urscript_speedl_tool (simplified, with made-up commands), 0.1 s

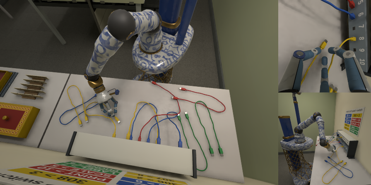R -194 722 207, 34 68 -65, -60 -37 -71, 23, tips 0 -19 146, 17 10 147, -17 10 147. Base. Camera 1566, -5 90 42, 100 5 0

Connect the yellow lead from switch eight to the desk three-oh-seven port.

speedl(in_tool([0.027, 0.005, 0.083, 0.00, 0.00, 0.00]), a=5)
rq_move(214)
set_thumb([0.000, 0.000, 0.000])
set_index([0.000, 0.000, 0.000])
set_middle([0.000, 0.000, 0.000])
set_base([0.000, 0.000, 0.00])
